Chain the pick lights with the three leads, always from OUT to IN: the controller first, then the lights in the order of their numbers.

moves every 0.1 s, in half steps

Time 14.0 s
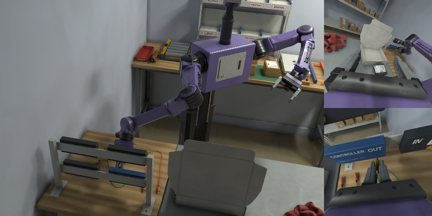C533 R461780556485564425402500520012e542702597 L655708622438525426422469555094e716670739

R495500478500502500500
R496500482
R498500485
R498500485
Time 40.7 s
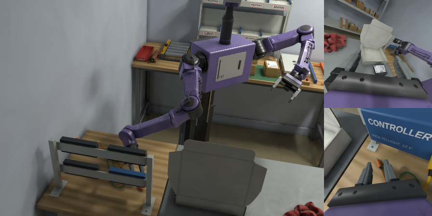C533 R485794554529571436409500459034e544719601 L655709622438525426422469555094e716670739

R505518487500486500500
R506532483501478502500
R509542482501474502500
R508548486499480502500
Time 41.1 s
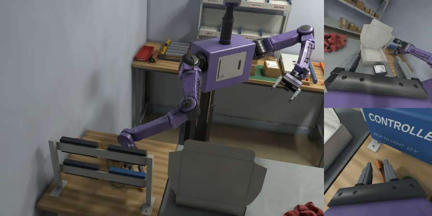C533 R486797552535572440413500450034e541722602 L655709622438525426422469555094e716670739

R507546489500488500500
R503534495
R501522498
R501512498
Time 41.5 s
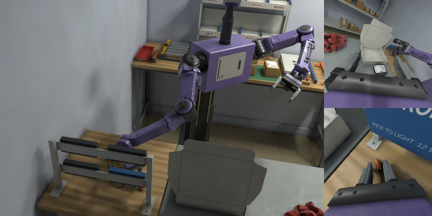C533 R486804551538572441416500446031e537725603 L655708622438525426422469555094e716670739

R500506500
hold
hold
hold
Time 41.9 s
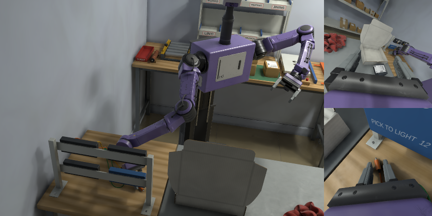C533 R486804551538572442416500446031e537726604 L655709622438525426422469555094e716670739

R500498500500500500469
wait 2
R500500500
R502498501
R506480502498506499500
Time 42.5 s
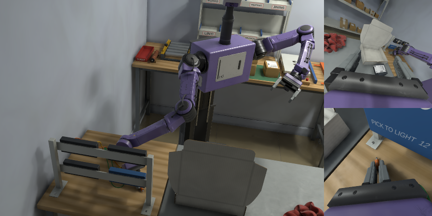C533 R486804551538572442416500446012e537725604 L655709622438525426422469555094e716670739

R512458501498512499500
R515428504498524499500
R514404508498532499500
R509388515499540498500
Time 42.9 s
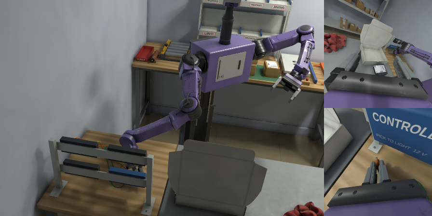C533 R488798551533571438412500452012e545720601 L655708622438525426422469555094e716670739

R501382519497544497500
R494380521497546497500
R489380520498546499500
R487380517500546500500
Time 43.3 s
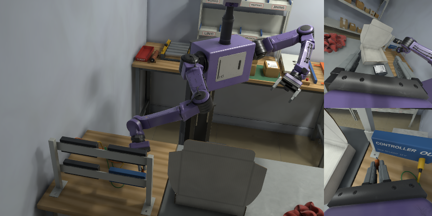C533 R488780554519570431403500474012e557708599 L655709622438525426422469555094e716670739

R487382511500544500500
R491384504502544501500
R495388495502544501500
R502400486502542499500
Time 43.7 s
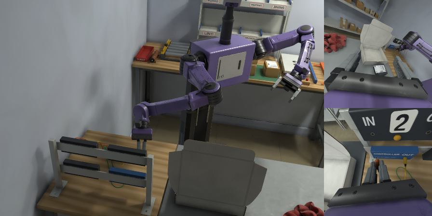C533 R486759556499571429400500501012e567697601 L655709622438525426422469555094e716670739

R507416481502536499500
R509440482502526501500
R510460486502518501500
R506480491
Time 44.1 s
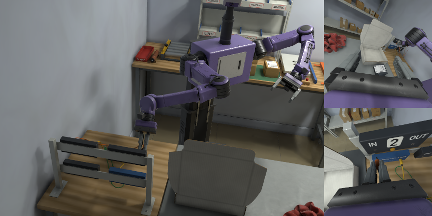C533 R487748553488572431402500517012e575691605 L655709622438525426422469555094e716670739

R505492495
hold
hold
R500500500
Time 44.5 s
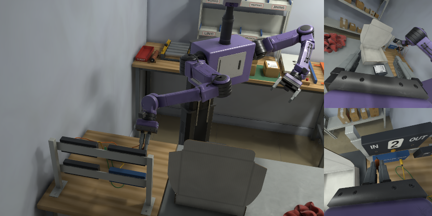C533 R488747552487572432402500519012e576691605 L655708622438525426422469555094e716670739

hold
hold
hold
hold
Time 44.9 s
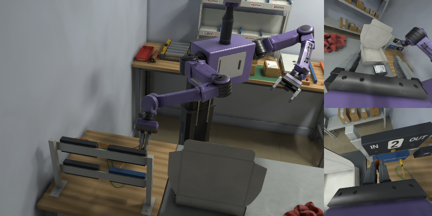C533 R488747552487572432402500519012e576691605 L655708622438525426422469555094e716670739

hold
hold
hold
R498502493500506500500
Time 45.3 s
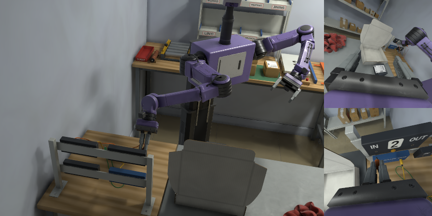C533 R488747552487572432402500519012e576691605 L655709622438525426422469555094e716670739

R498502485500510500500
R497502479
R495502478
R495500480
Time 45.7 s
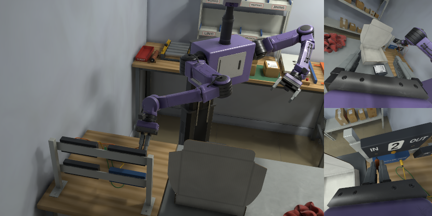C533 R488748550484572432403500523012e577691606 L655709622438525426422469555094e716670739

R494500482
R496500484
R496500484
R498500485
